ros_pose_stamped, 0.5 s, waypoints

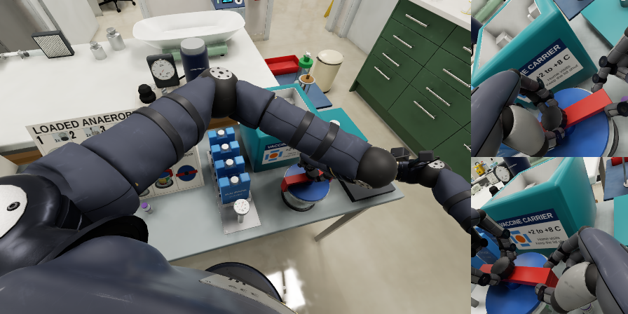R 522 -109 134, -56 68 -47, 77 63 0, 10, tips 15 28 124, 16 63 126, 7 45 62, -10 43 56, -22 42 51. L 472 -51 157, 0 1 -100, -75 -66 0, 27, tips 16 -26 124, 23 -68 125, 6 -68 125, -9 -40 62, -21 -40 56. Base. Camera 115 29 652, 52 24 -82, 42 -91 0
right_pose: {position: {x: 0.5217, y: -0.1094, z: 0.1337}, orientation: {x: -0.366, y: -0.775, z: -0.221, w: 0.466}}
right_gripper: {position: 0.0103}
right_thumb: {thumb_x: 0.0151, thumb_y: 0.0283, thumb_z: 0.1238}
right_index: {index_x: 0.0159, index_y: 0.0626, index_z: 0.1256}
right_middle: {middle_x: 0.0069, middle_y: 0.0446, middle_z: 0.0624}
right_ring: {ring_x: -0.0098, ring_y: 0.0428, ring_z: 0.0561}
right_little: {little_x: -0.0221, little_y: 0.0422, little_z: 0.0512}
left_pose: {position: {x: 0.4723, y: -0.0507, z: 0.1573}, orientation: {x: -0.912, y: 0.410, z: 0.001, w: 0.003}}
left_gripper: {position: 0.0269}
left_thumb: {thumb_x: 0.0158, thumb_y: -0.0262, thumb_z: 0.1236}
left_index: {index_x: 0.0234, index_y: -0.0681, index_z: 0.1250}
left_middle: {middle_x: 0.0057, middle_y: -0.0681, middle_z: 0.1250}
left_ring: {ring_x: -0.0095, ring_y: -0.0401, ring_z: 0.0621}
left_little: {little_x: -0.0208, little_y: -0.0396, little_z: 0.0560}
base: {forward: 0.0000, left: 0.0000, turn_left: 0.000}

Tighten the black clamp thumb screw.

right_pose: {position: {x: 0.5217, y: -0.1090, z: 0.1336}, orientation: {x: -0.365, y: -0.775, z: -0.221, w: 0.466}}
right_gripper: {position: 0.0000}
right_thumb: {thumb_x: 0.0161, thumb_y: 0.0363, thumb_z: 0.1218}
right_index: {index_x: 0.0162, index_y: 0.0534, index_z: 0.1235}
right_ring: {ring_x: -0.0099, ring_y: 0.0430, ring_z: 0.0561}
right_little: {little_x: -0.0217, little_y: 0.0422, little_z: 0.0511}
left_pose: {position: {x: 0.4728, y: -0.0498, z: 0.1573}, orientation: {x: -0.593, y: 0.805, z: 0.002, w: 0.001}}
left_gripper: {position: 0.0124}
left_thumb: {thumb_x: 0.0183, thumb_y: -0.0552, thumb_z: 0.1130}
left_index: {index_x: 0.0216, index_y: -0.0536, index_z: 0.1209}
left_middle: {middle_x: 0.0055, middle_y: -0.0535, middle_z: 0.1192}
left_ring: {ring_x: -0.0095, ring_y: -0.0406, ring_z: 0.0578}
left_little: {little_x: -0.0211, little_y: -0.0413, little_z: 0.0522}
